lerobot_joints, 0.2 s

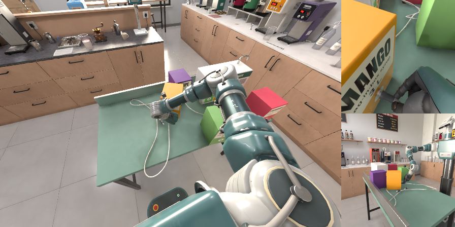R joints 84 33 -123 94 -118 80 22, 537 -208 54, 49 1 -87, -45 -86 -26, 0, tips 13 41 123, 16 58 126, 7 45 63, -10 43 56, -22 42 51. Torso joints 836. Base. Camera 116 -31 690, 56 -24 -79, -40 -92 0
{"j1.pos": 83.9, "j2.pos": 33.2, "j3.pos": -123.2, "j4.pos": 93.5, "j5.pos": -118.4, "j6.pos": 80.1, "j7.pos": 21.8, "grip.pos": 0, "thumb_x.pos": 13.1, "thumb_y.pos": 41.1, "thumb_z.pos": 123.4, "index_x.pos": 15.6, "index_y.pos": 58.4, "index_z.pos": 125.8, "middle_x.pos": 6.6, "middle_y.pos": 45.0, "middle_z.pos": 62.7, "ring_x.pos": -10.0, "ring_y.pos": 43.5, "ring_z.pos": 55.7, "little_x.pos": -22.0, "little_y.pos": 41.8, "little_z.pos": 50.8, "t1.pos": 836.3, "forward.pos": 0.0, "left.pos": 0.0, "turn_left.pos": 0.0}

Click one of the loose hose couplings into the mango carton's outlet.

{"j1.pos": 84.0, "j2.pos": 33.1, "j3.pos": -123.1, "j4.pos": 91.9, "j5.pos": -119.2, "j6.pos": 79.5, "j7.pos": 20.9, "grip.pos": 0, "thumb_x.pos": 20.8, "thumb_y.pos": 77.2, "thumb_z.pos": 102.5, "index_x.pos": 24.3, "index_y.pos": 19.0, "index_z.pos": 102.2, "middle_x.pos": 6.6, "middle_y.pos": 44.7, "middle_z.pos": 63.2, "ring_x.pos": -10.4, "ring_y.pos": 43.0, "ring_z.pos": 55.6, "little_x.pos": -21.3, "little_y.pos": 41.1, "little_z.pos": 51.2, "t1.pos": 836.4, "forward.pos": -0.1, "left.pos": 0.1, "turn_left.pos": 0.0}
